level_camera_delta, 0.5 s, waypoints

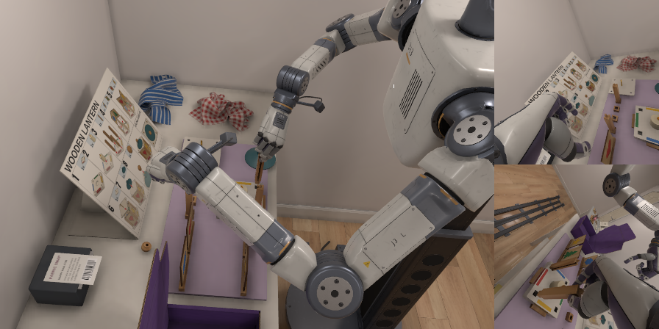R 112 828 830, -39 92 -3, -4 -5 -100, 4, tips 15 32 124, 16 58 125, 6 44 71, -10 40 62, -21 38 55. L -96 726 635, 9 97 21, 68 9 -73, 36, tips 15 -12 124, 15 -82 125, 7 -43 74, -9 -40 66, -22 -39 59. Base. Camera 997, 6 72 69, 100 -8 0

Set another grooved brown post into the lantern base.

R501514500500501498496t504530487i506472485m500500500r500500501l501500500 L500500500500500500501t500500500i500500500m500500500r500500499l501500499 B500500500
